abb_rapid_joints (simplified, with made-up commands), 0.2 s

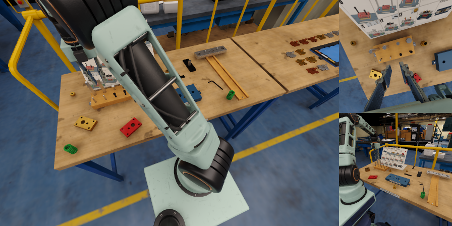R joints -39 34 -17 80 10 68 21, 526 258 182, 0 0 -100, 0 -100 0, 30. Torso joints 384. Base. Camera -15 111 626, 50 -18 -85, -34 -94 0
MoveAbsJ [-38.6,33.5,-16.9,79.7,10.0,68.3,20.8], v10, fine, tool0;
g_MoveTo 29.5;
Set_torso [383.8];
Set_base [0.0,0.0,0.0];

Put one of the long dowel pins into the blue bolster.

MoveAbsJ [-40.5,38.9,-15.6,74.4,10.7,67.7,24.2], v300, fine, tool0;
Set_base [0.1,-0.1,0.0];
